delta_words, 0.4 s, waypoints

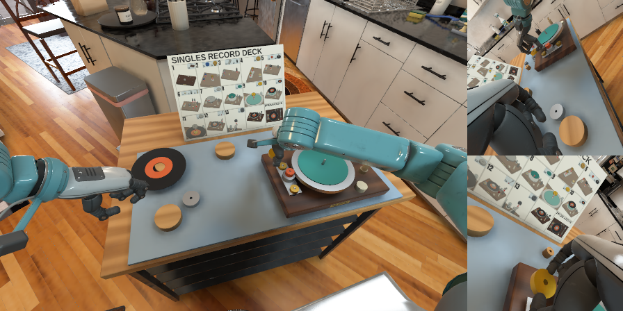R 123 455 401, 0 100 0, 15 0 99, 19, tips 17 23 107, 17 69 108, 6 45 63. L -220 388 201, -1 100 1, -78 0 -62, 10, tips 17 -29 106, 18 -65 107, 6 -43 74. Base. Head -18 49. Camera 562, 0 75 66, 100 0 0

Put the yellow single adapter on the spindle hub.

R right 96 up 13 near 19 cw 12 close 14t501508497i501491497m500500500 L right 0 tipaway 0t500500500i500500500m500500501 B500499500
